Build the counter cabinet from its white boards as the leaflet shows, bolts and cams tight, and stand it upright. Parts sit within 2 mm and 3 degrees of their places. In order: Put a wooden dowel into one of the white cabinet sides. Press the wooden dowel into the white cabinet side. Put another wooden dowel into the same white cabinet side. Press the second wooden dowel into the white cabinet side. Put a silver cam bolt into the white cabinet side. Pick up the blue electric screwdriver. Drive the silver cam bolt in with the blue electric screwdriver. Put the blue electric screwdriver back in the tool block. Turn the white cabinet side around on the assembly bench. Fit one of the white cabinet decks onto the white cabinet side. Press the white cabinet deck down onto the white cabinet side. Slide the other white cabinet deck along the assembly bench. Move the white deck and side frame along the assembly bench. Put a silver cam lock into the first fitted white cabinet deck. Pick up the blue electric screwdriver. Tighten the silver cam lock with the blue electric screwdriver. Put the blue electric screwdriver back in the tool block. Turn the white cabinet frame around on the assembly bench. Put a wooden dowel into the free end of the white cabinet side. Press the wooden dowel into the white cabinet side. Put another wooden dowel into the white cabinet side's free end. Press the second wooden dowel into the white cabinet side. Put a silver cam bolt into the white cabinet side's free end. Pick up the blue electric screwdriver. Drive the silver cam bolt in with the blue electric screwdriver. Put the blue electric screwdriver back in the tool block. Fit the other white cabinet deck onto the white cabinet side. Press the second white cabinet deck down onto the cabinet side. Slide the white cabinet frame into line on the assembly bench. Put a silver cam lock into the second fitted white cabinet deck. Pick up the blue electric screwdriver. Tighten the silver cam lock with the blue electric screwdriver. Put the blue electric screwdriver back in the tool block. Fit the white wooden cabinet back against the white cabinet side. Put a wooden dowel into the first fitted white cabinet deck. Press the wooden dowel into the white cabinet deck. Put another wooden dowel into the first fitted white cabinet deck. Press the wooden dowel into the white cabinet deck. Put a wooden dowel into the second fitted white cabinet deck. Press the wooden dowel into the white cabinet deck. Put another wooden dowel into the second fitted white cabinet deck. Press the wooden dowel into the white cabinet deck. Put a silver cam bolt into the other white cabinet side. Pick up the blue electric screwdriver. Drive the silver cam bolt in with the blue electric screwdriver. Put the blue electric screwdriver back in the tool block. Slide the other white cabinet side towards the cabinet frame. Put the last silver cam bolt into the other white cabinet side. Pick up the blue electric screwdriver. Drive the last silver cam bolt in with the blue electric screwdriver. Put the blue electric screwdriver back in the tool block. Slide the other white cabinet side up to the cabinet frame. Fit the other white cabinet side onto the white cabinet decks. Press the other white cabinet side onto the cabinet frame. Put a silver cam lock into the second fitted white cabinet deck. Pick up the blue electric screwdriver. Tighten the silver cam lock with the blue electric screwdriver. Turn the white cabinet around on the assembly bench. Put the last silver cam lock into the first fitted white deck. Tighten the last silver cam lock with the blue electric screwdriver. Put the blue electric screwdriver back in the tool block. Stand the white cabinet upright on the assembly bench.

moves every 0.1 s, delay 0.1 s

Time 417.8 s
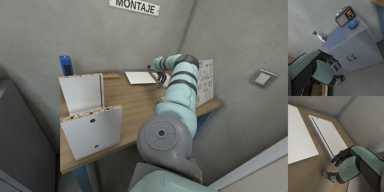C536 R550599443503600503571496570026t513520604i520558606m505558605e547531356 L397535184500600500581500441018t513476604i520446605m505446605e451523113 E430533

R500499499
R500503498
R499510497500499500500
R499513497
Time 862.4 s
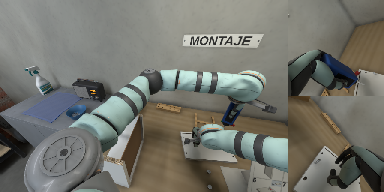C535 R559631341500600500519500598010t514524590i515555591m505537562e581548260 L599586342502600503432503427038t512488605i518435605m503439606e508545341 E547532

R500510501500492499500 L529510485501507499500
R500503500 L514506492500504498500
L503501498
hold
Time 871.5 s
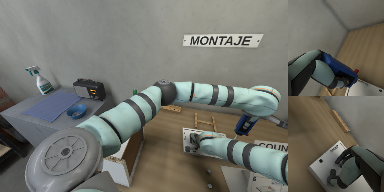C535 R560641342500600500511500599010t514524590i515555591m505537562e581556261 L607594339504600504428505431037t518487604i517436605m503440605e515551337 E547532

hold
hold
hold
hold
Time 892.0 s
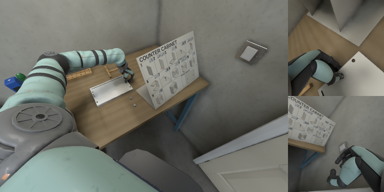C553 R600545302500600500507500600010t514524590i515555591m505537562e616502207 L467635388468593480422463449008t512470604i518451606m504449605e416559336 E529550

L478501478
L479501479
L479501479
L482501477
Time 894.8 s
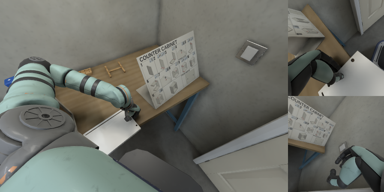C553 R600545302500600500507500600010t514524590i515555591m505537562e617502207 L481635322470593477427462443008t512471604i517451605m503450604e408561331 E529550

hold
hold
L503501493499503501500
L507501486499507501500
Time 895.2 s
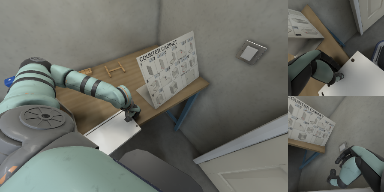C553 R600545302500600500507500600010t514524590i515555591m505537562e617502207 L482635321470593477426462444008t513471604i517451605m503450604e408561332 E529550

L509501483499509501500
L509501483499509501500
L506501488
L502501494
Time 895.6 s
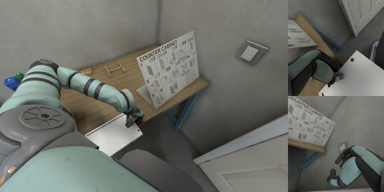C553 R600545302500600500507500600010t514524590i515555591m505537562e617502207 L485635316467593481420462453008t513471604i517451605m503450604e412565333 E529550

hold
hold
L499501499500502501500
L499501499500504501500
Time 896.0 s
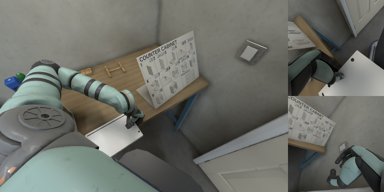C553 R600545302500600500507500600010t514524590i515555591m505537562e617502207 L485635315467593481419462454008t513471604i517451605m503450604e412565333 E529550

hold
hold
L499501501499501501500
L498501501499503501500t505470486i499524488
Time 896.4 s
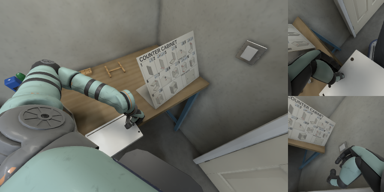C553 R600545302500600500507500600010t514524590i515555591m505537562e617502207 L485635315467593482418462457008t514471604i517451605m503451604e412565333 E529550

hold
L499501500
hold
hold
L499501500500502501500
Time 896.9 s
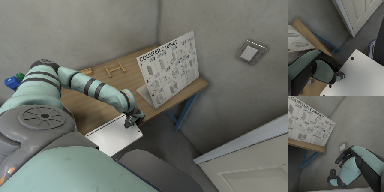C553 R600545302500600500507500600010t514524590i515555591m505537562e617502207 L485635316466593483417462458008t515471604i518451606m503451604e412564333 E529550

L499501501500503501500
L499501501499502501500
Lt502470486
hold
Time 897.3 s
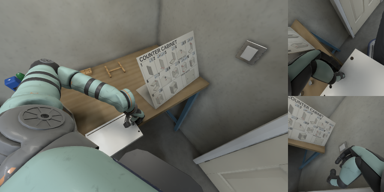C553 R600545302500600500507500600010t514524590i515555591m505537562e617502207 L485635316466593484416462461008t516471604i518451606m503452603e412564333 E529550

hold
Lt500484495i499513495m500503499
Lt501500500i500501500m500501500
Lt500501500i500499500m500499500
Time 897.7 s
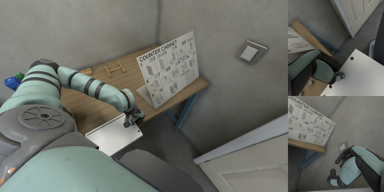C553 R600545302500600500507500600010t514524590i515555591m505537562e617502207 L485635316466593484416462461009t515472605i519450606m503452604e412564333 E529550

Lt500501500i499498500m500498500
Lt500501500i500498500m500497500
Lt500502500i500497500m500496500
Lt499505500i500492500m500493501
Lt498506499i499494499
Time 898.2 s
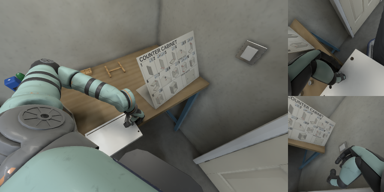C553 R600545302500600500507500600010t514524590i515555591m505537562e617502207 L485635316465592483416461461015t515475605i519447606m503448604e412564333 E529550

Lt497505499
Lt498502500
Lt499500500
Lm501499501
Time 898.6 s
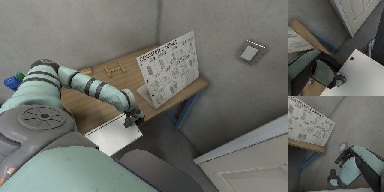C553 R600545302500600500507500600010t514524590i515555591m505537562e617502207 L485635316465592483416461461025t513480604i518442605m504443605e412564333 E529550

Lt500499500
L500498499
L500497498
L500497498
L500493498
L500487499
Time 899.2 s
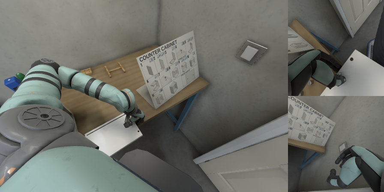C553 R600545302500600500507500600010t514524590i515555591m505537562e617502207 L485634316465592483416461461025t513479604i518442605m504442605e412564333 E529550

L500481499
L500477499
L501472506500498497500
L503466518499493491500
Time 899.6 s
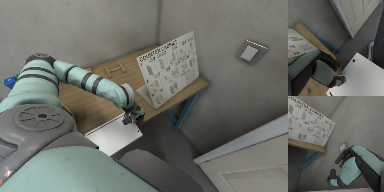C553 R600545302500600500507500600010t514524590i515555591m505537562e617502207 L486625317467593483416463460025t513479604i518442605m504442605e411557334 E529550

L504462530499490487500
L504462538499489488500
L503461540500490489500
L501459540501491491500
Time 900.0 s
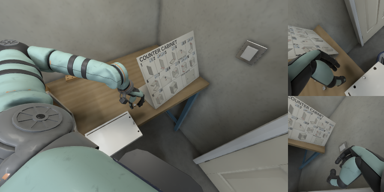C553 R600545302500600500507500600010t514524590i515555591m505537562e617502207 L488608332487597478418477448025t513479604i518442605m504442605e403543328 E529550

L499458539503491492500
L495457536504491494500
L491455532504492495500
L487453529506493496500
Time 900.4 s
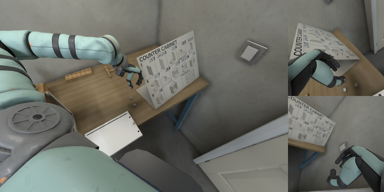C553 R600545302500600500507500600010t514524590i515555591m505537562e617502207 L487590348499598482424488437025t513479604i518442605m504442605e398533322 E529550

L483452525507494498500
L479451519508495500500
L478456512509495501500
L480467506509496502500
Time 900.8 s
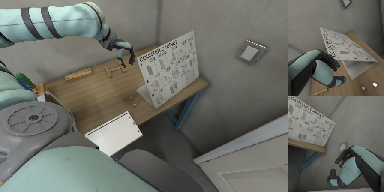C553 R600545302500600500507500600010t514524590i515555591m505537562e617502207 L479569358502600494429497429025t513479604i518442605m504442605e394525314 E529550

L486480502507498502500
L494491500
hold
hold
